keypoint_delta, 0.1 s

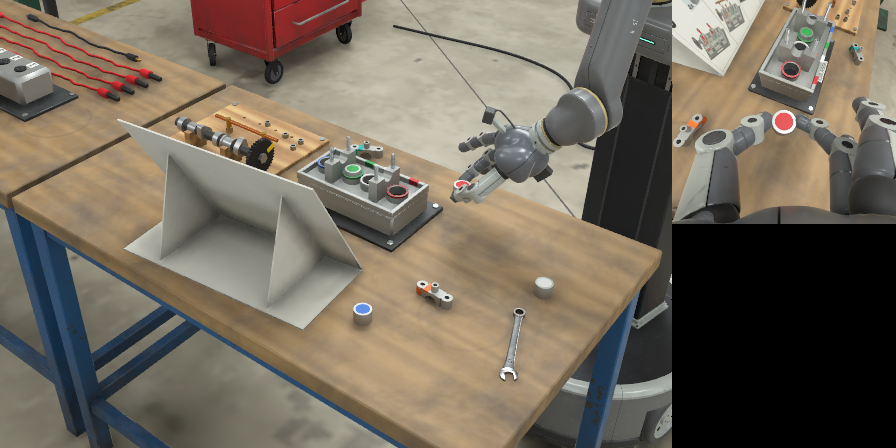R 230 877 1338, -65 71 29, 35 -7 94, 27, tips 0 -26 175, 30 97 175, 0 24 177, -30 96 176. Base. Camera 1803, -1 58 81, 100 1 0

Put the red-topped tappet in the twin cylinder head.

R447498514511498536509500505t500515495i500498501m500478492r500498501
